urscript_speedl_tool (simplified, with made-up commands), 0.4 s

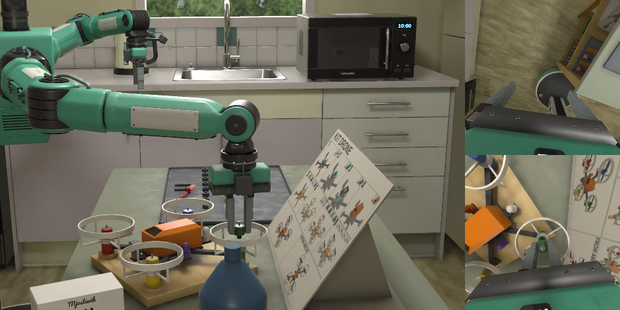R 10 452 1245, -1 100 0, 98 0 20, 21. L -318 317 2281, 0 100 0, 25 0 -97, 110. Base. Camera 1341, 0 24 97, 100 1 0

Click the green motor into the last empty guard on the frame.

right: speedl(in_tool([0.001, -0.001, 0.039, 0.00, 0.00, 0.00]), a=5)
right: rq_move(237)
left: speedl(in_tool([0.000, 0.000, 0.000, 0.00, 0.00, 0.00]), a=5)
left: rq_move(0)
set_base([0.000, 0.000, 0.000])
